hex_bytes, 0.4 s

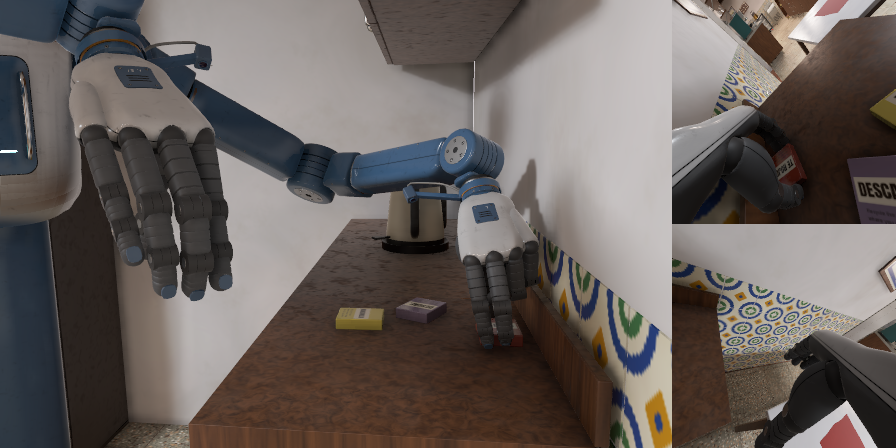R -155 110 515, 0 100 0, 60 0 -80, 136, tips 21 -15 175, 30 148 177, 6 149 178, -18 150 173, -40 147 146. L 230 286 808, 17 99 -3, 14 0 99, 74, tips 22 -19 177, 34 -114 178, 9 -114 178, -14 -60 80, -31 -60 72. Camera 310, 0 16 99, 100 2 0

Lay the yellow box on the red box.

8008008008008008000008008008008008008008008008008008008008008008007ED80872B7FC8067E64617FF8AA80080175480180175880080381887480481D846
